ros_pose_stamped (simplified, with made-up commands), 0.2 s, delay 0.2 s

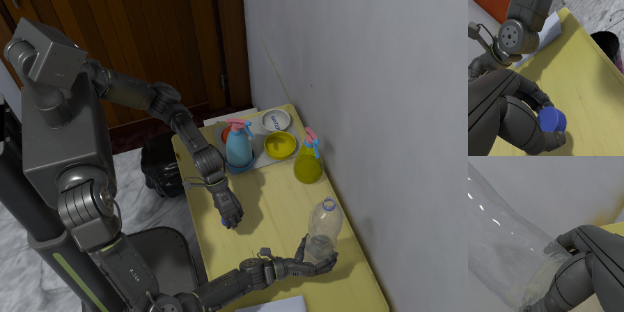R 602 -306 804, 84 54 0, 54 -84 0, 76, tips 13 -9 103, 17 81 106, 3 78 106, -11 78 103, -23 80 90. L 376 -127 768, 2 -1 -100, -23 97 -1, 27, tips 13 -17 104, 18 -57 105, 4 -57 106, -11 -50 102, -23 -52 92. Base. Camera 316 -849 2083, 9 58 -81, 96 -26 -8
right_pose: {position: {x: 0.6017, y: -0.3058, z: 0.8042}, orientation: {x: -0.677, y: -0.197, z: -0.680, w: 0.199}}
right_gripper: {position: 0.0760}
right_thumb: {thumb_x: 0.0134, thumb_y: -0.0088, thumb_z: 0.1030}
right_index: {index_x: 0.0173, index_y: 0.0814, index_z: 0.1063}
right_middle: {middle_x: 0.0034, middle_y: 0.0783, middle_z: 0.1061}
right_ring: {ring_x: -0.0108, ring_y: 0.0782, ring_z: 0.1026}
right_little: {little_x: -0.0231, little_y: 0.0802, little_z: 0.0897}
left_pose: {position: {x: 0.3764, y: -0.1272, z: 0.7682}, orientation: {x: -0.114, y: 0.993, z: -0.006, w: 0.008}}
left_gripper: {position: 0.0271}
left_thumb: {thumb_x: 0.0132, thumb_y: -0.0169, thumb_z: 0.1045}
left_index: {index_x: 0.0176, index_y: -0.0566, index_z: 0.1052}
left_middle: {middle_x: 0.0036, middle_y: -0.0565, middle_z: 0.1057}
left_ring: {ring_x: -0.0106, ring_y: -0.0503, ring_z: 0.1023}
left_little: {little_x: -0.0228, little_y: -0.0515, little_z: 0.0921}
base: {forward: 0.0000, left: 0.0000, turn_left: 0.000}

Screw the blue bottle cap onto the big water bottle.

right_pose: {position: {x: 0.5875, y: -0.2814, z: 0.8145}, orientation: {x: -0.677, y: -0.192, z: -0.684, w: 0.192}}
right_gripper: {position: 0.0621}
right_thumb: {thumb_x: 0.0103, thumb_y: 0.0000, thumb_z: 0.1042}
right_index: {index_x: 0.0170, index_y: 0.0730, index_z: 0.1074}
right_middle: {middle_x: 0.0038, middle_y: 0.0717, middle_z: 0.1059}
right_ring: {ring_x: -0.0106, ring_y: 0.0731, ring_z: 0.1036}
right_little: {little_x: -0.0229, little_y: 0.0791, little_z: 0.0903}
left_pose: {position: {x: 0.3532, y: -0.1094, z: 0.8740}, orientation: {x: -0.221, y: 0.975, z: -0.027, w: 0.024}}
left_gripper: {position: 0.0125}
left_thumb: {thumb_x: 0.0132, thumb_y: -0.0379, thumb_z: 0.0985}
left_index: {index_x: 0.0169, index_y: -0.0433, index_z: 0.1013}
left_middle: {middle_x: 0.0041, middle_y: -0.0485, middle_z: 0.1031}
left_ring: {ring_x: -0.0106, ring_y: -0.0502, ring_z: 0.1023}
left_little: {little_x: -0.0229, little_y: -0.0515, little_z: 0.0922}
